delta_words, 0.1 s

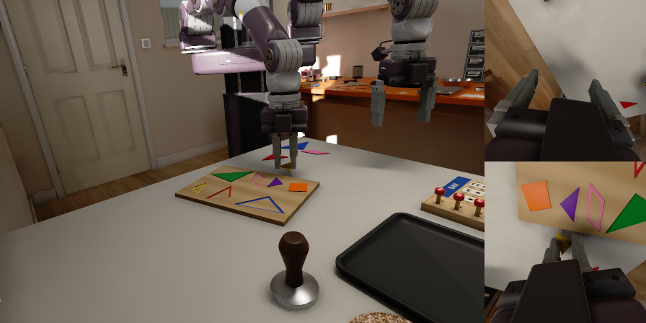R 79 244 624, 0 100 -4, -98 0 19, 24. L 333 165 639, 0 100 1, -100 0 -7, 94. Camera 277, -3 35 94, 100 8 0

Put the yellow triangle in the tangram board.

R left 48 up 12 near 11 tipaway 0 close 5 L right 0
